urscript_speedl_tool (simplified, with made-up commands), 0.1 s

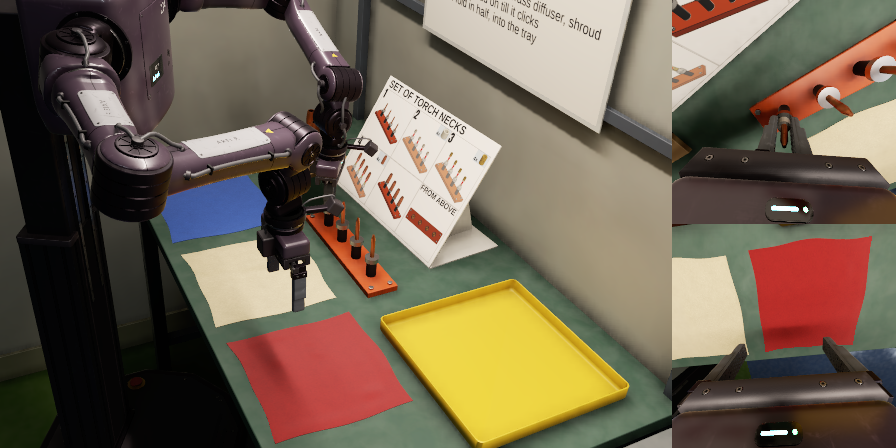R -61 809 1053, 0 100 0, 41 0 -91, 110. L 15 897 1474, 0 100 0, -18 0 -98, 17. Base. Camera 970, 2 54 84, 100 -3 0

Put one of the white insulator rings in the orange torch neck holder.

right: speedl(in_tool([0.000, 0.000, 0.000, 0.00, 0.00, 0.00]), a=5)
right: rq_move(0)
left: speedl(in_tool([-0.002, -0.004, 0.001, 0.09, -0.06, 0.00]), a=5)
left: rq_move(189)
set_base([0.000, 0.000, 0.00])
